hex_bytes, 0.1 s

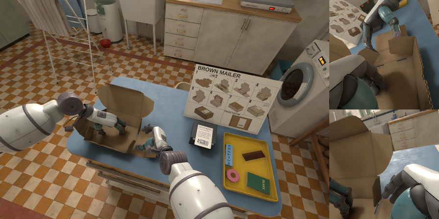R -79 690 352, -70 68 22, 29 0 96, 71, tips 21 13 153, 30 104 155, 6 104 154. L -242 707 391, 0 100 0, -99 0 -14, 64, tips 22 -17 153, 30 -103 154, 6 -100 154. Base. Camera 730, 4 79 61, 100 -5 0

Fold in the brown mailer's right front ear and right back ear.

80080080080080080066E800800800800800800800800800800800800800800800773803815800800800800800800800800800800
